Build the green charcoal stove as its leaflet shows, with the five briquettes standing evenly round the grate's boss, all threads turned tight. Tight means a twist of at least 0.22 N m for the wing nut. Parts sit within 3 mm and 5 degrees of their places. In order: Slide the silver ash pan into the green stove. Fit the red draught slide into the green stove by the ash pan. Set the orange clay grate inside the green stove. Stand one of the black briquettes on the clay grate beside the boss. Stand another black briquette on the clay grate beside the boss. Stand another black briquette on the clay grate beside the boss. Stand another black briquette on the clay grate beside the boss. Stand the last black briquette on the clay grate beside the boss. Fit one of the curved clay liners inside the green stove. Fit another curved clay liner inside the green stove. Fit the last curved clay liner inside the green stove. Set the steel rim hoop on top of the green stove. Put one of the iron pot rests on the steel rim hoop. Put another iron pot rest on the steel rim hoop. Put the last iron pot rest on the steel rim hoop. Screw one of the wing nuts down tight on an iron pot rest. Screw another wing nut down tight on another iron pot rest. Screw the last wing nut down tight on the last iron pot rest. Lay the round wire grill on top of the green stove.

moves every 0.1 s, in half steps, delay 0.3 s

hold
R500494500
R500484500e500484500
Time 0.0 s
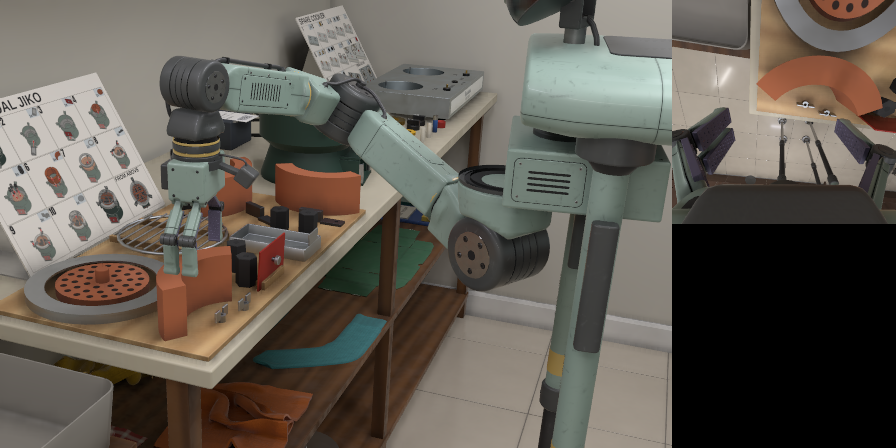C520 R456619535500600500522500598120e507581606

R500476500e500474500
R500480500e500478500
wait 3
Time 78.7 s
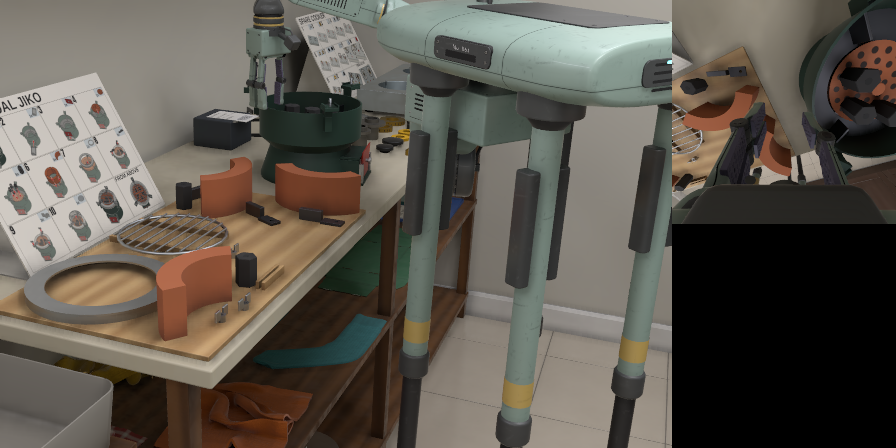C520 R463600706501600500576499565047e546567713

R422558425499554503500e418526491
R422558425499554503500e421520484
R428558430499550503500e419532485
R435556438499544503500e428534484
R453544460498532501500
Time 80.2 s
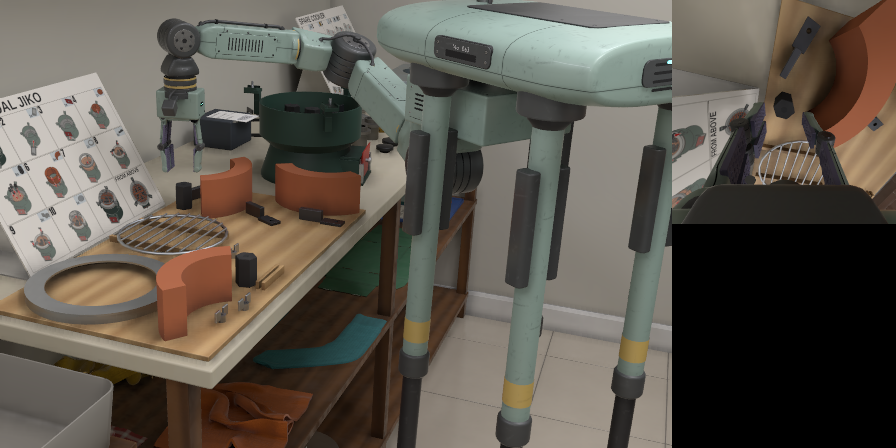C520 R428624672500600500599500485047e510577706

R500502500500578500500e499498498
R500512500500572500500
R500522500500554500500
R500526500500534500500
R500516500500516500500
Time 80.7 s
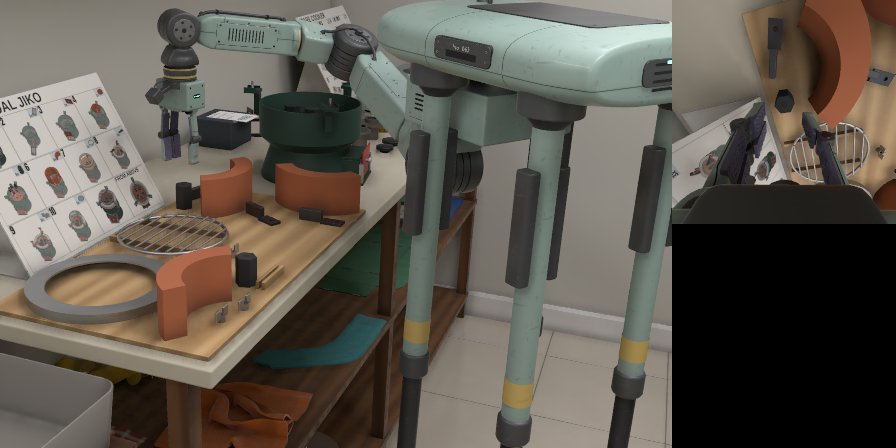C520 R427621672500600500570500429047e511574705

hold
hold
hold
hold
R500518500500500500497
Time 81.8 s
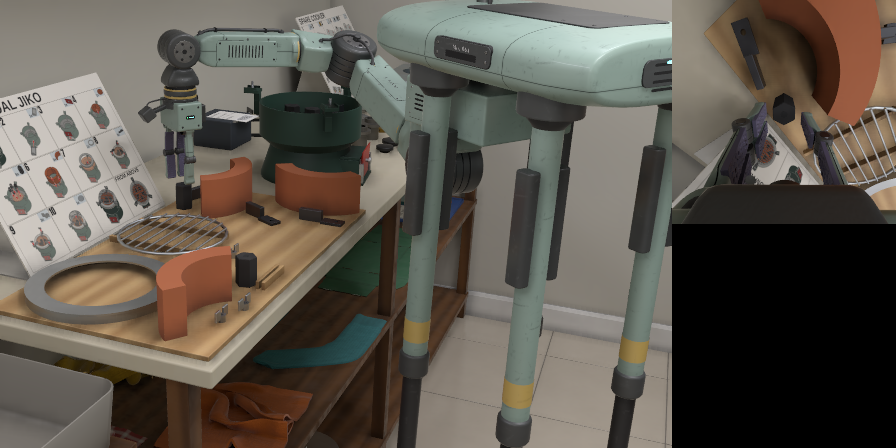C520 R427632672500600500558500418044e511577706

hold
hold
hold
R499500498500500500475
hold
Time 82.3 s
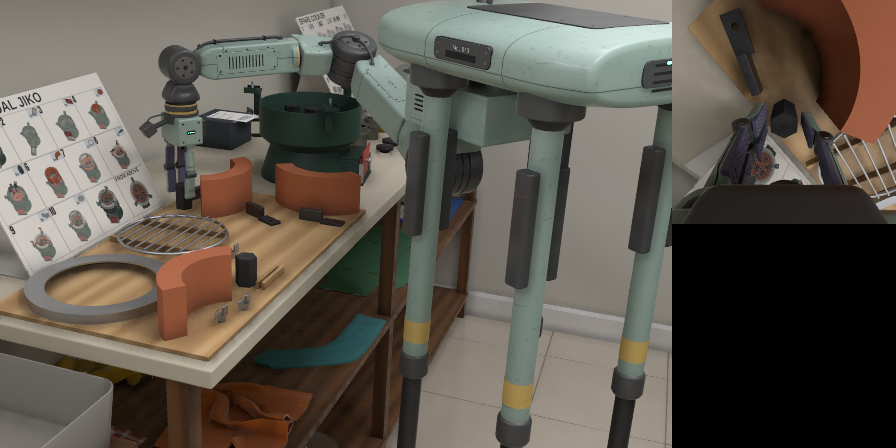C520 R428637672500600500558500418044e511577707

hold
hold
hold
hold
hold
hold
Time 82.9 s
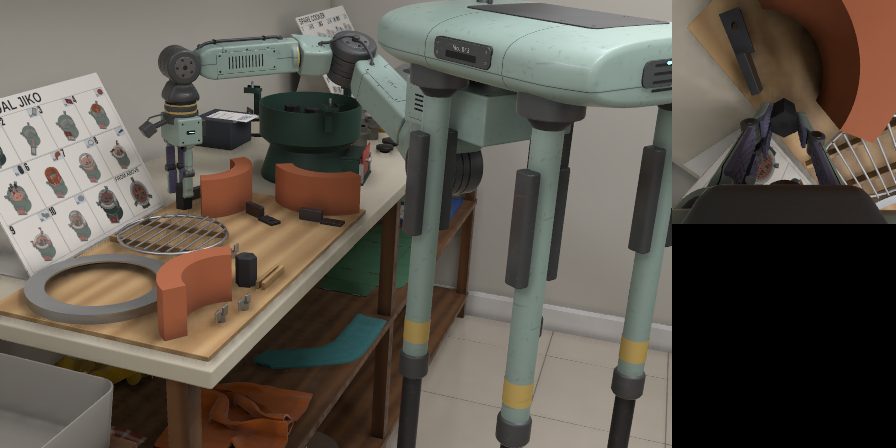C520 R427637672500600500558500418031e511577706

R501486502
R501462502
R510434515
R525416536500498500500e534464501
R540412558500494500500e551462507
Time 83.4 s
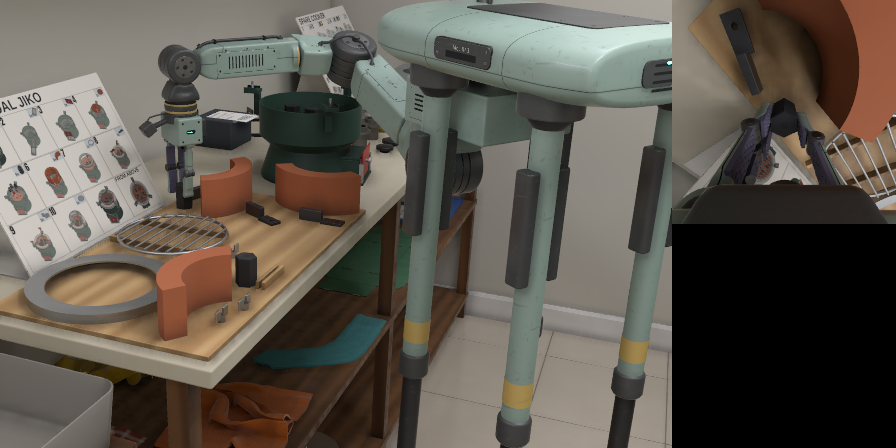C520 R427635672500600500558500418030e511575706

R549414571500494500500e556470510
R551420579499494498500e558476511
R555426584501492497500
R558432584501492497500
R557436587502494499500
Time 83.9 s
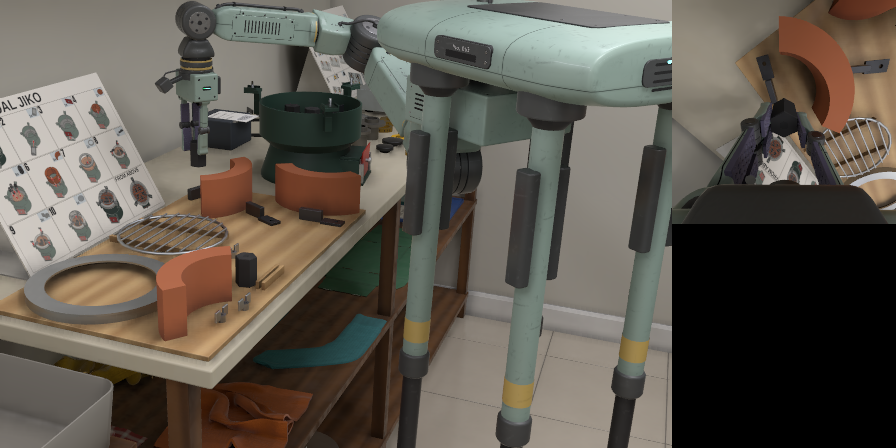C520 R437613685499600500561500420030e525567708

R559440590502494499500e551486504
R562446591502492499500e547488502
R564458597502492499500e545496506
R566472600499492498500e543504509
R567482602499492498500e540506509
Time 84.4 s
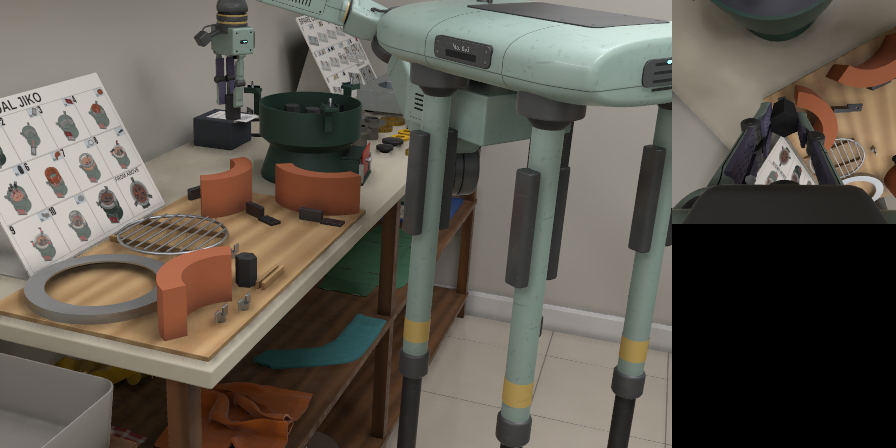C520 R453595709500600500566500425030e539564710

R568484603502492499500e534508508
R566484600502492499500e528506505
R564484597502492499500e519504504
R555488584502494499500e511502502
R538494559502496499500e506498498
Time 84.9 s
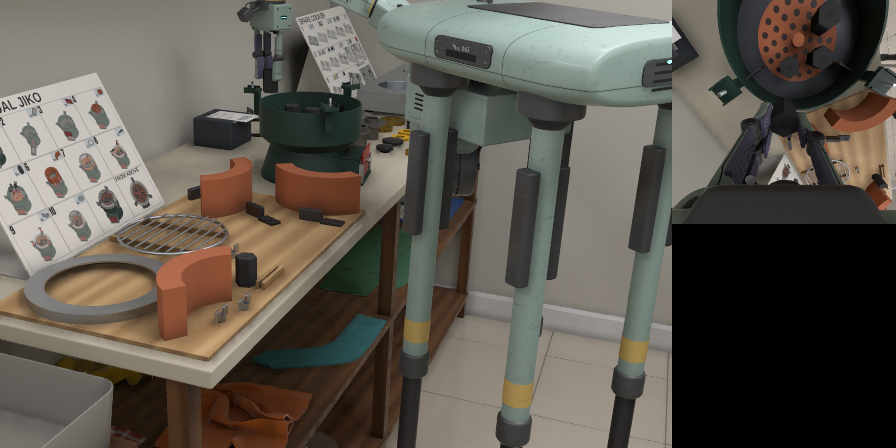C520 R471588737500600499572500430030e549565712

R521496534
R508496512
hold
hold
hold
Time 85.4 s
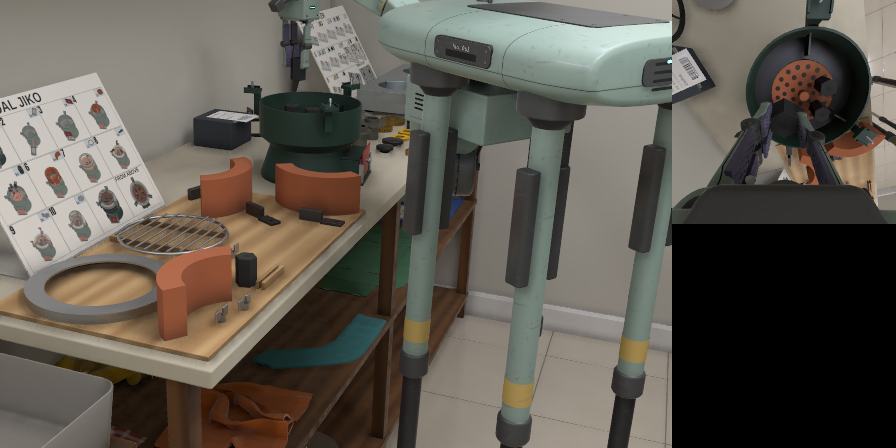C520 R482585753500600500574500433030e551565712

R497520499
R498542497
R499568498
R500582500e533534516
R500580500498498501500
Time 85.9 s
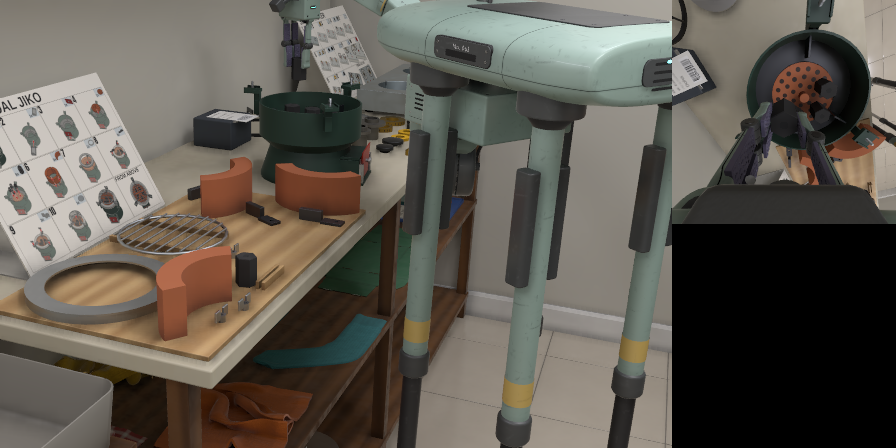C520 R482588753500600500574500433030e553567714

R500566500
R500548500
R499530498
R499514498
R500504500
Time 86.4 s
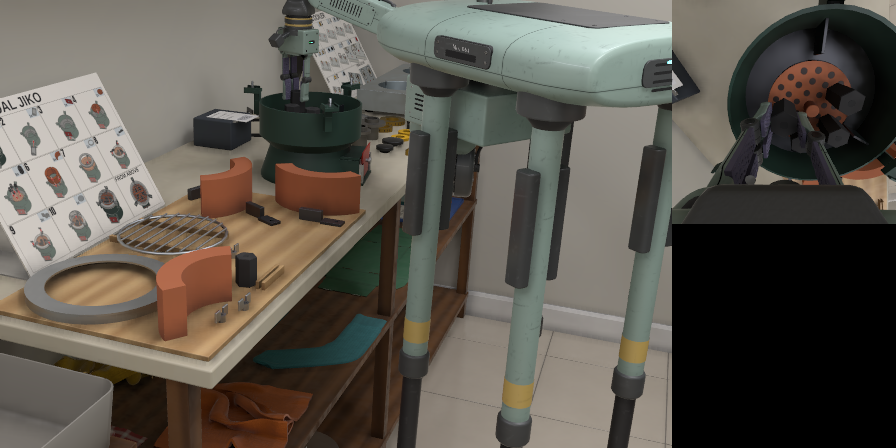C520 R481608753500600500575500434030e560576718

hold
hold
R500502500500500500517
hold
hold
hold
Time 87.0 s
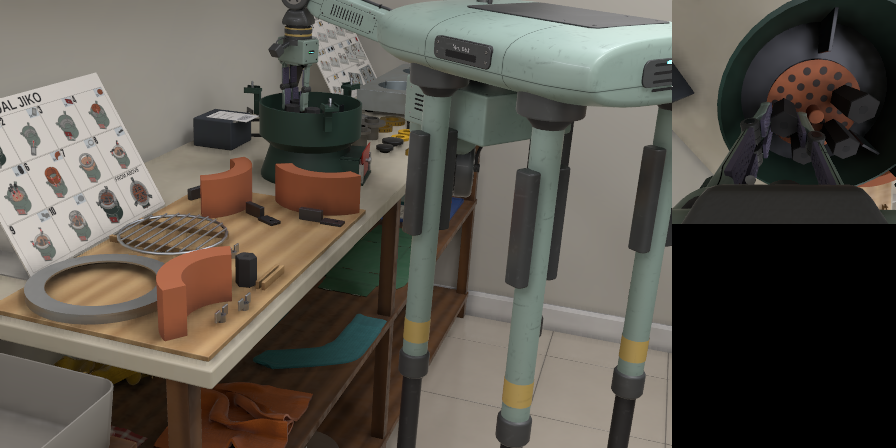C520 R481610753500600500575500434031e560577718

hold
hold
R500484500
R500460500
R499450477500488500500e497472488
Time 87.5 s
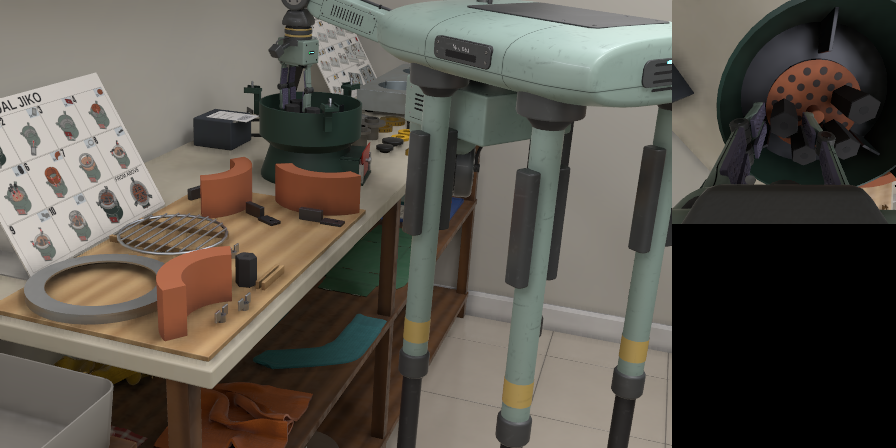C520 R481610753500600500575500434047e560577718

R496458437500466500500e508474487
R493470405502448499500e518486490
R490486386500438500500e517494496
R491496380499436498500
R491498373499432498500
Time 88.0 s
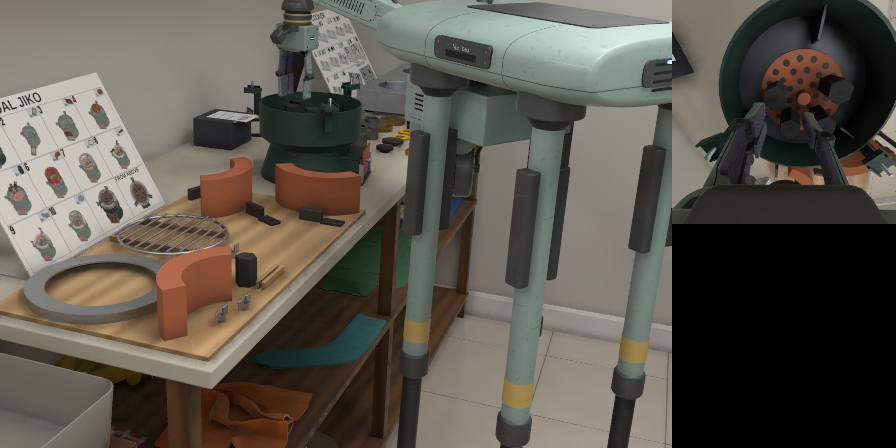C520 R480600741500600500588500453047e561572716

R491498373497432499500
R489500374497432499500
R489504374497432499500e470508506
R490512376497432499500e465506505
R491518378497434499500
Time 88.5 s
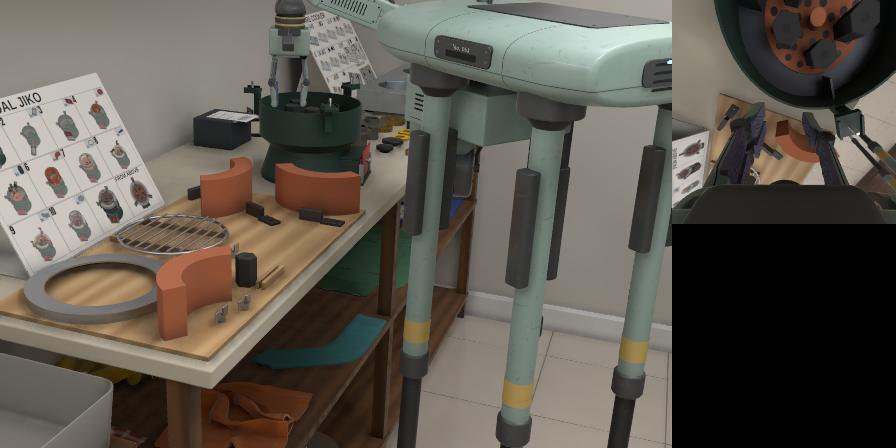C520 R478599707500600501599500513047e560574717

R490524379497434499500
R489528374497432499500
R490526379499436498500
R490526379497436499500
R490528376497434499500e411504483
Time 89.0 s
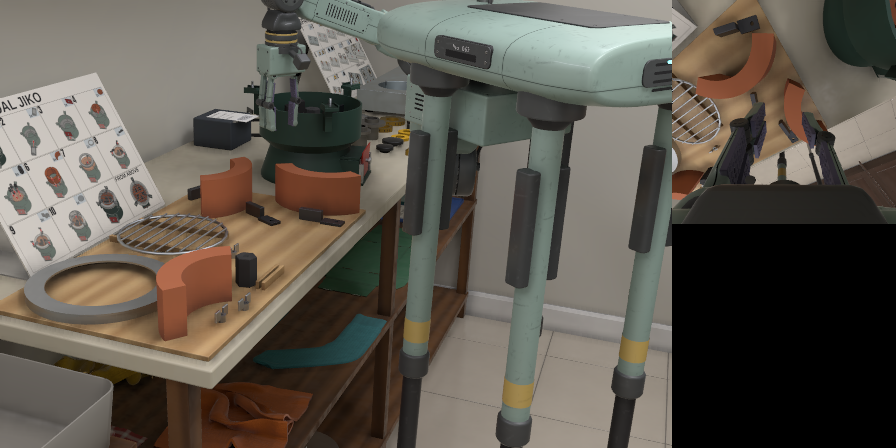C520 R475605673500600501572500569047e547576718

R491528378497432499500
R490526379498434501500
R488526380498436501500
R488528377497434499500
R491526380497436499500
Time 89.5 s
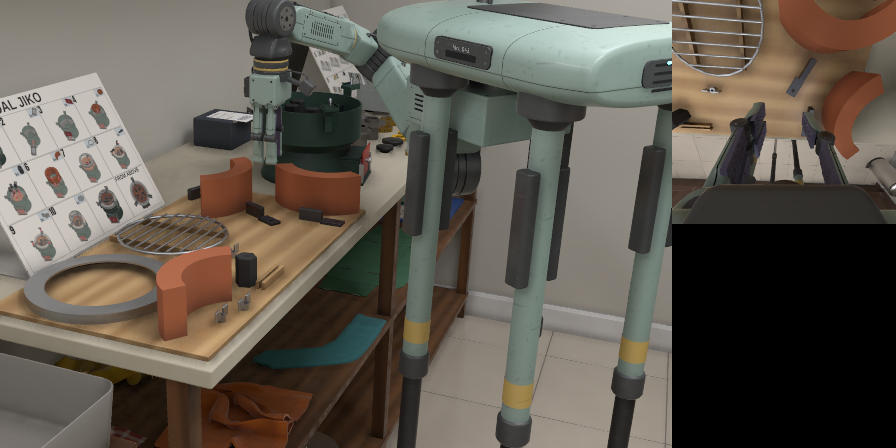C520 R473612640500600501518499598047e521577712

R490526379498434501500
R491526380498436501500e405504415
R490528376497434499500e409508407
R489526381498436501500
R491522395498444501500
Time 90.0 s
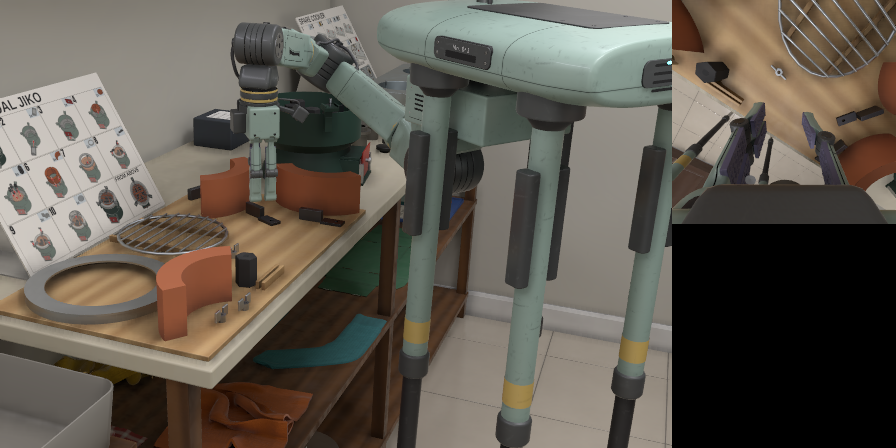C520 R470619607500600501458499591047e492578692

R493518415498454501500
R494514441498468501500
R495508467498482501500
hold
R499500498
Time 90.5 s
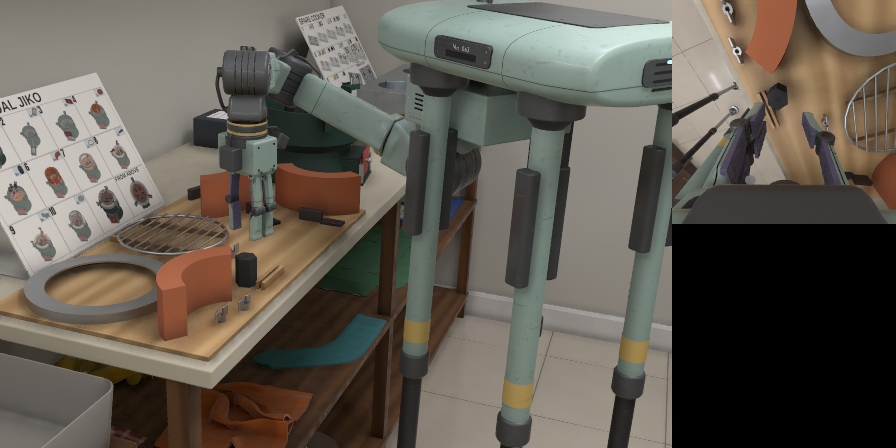C520 R468625582500600501420500561047e476581669

hold
hold
R500518500500500500508
R500536500
R500542500e497516507
